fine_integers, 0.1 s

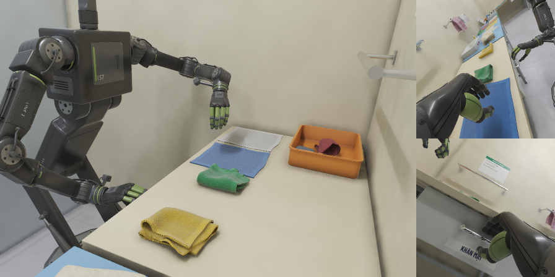R 359 -158 735, 80 22 -56, 57 1 82, 36, tips 15 21 124, 21 72 125, 4 73 126, -12 73 122, -28 75 110. L 448 190 940, 6 -17 -98, -33 93 -18, 27, tips 15 -26 124, 21 -67 126, 4 -68 125, -13 -68 122, -27 -70 109. Base. Camera 859 -877 1293, -35 87 -34, 92 39 5
35933,-15848,73459,15785,18007,10700,3605,1471,2121,12442,2142,7198,12527,432,7253,12558,-1245,7283,12163,-2759,7486,10952,44769,19003,93994,-5286,30528,-2763,2652,1521,-2584,12437,2098,-6714,12551,369,-6759,12543,-1269,-6797,12187,-2731,-6995,10911,0,0,0

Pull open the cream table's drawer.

36514,-15818,73065,15799,18018,10686,3632,1493,2083,12438,2139,7203,12525,434,7258,12554,-1242,7287,12159,-2754,7503,10952,44754,18987,94005,-5284,30522,-2769,2636,1518,-2594,12437,2100,-6696,12547,366,-6763,12541,-1201,-6773,12137,-2709,-7000,10896,5,-5,2
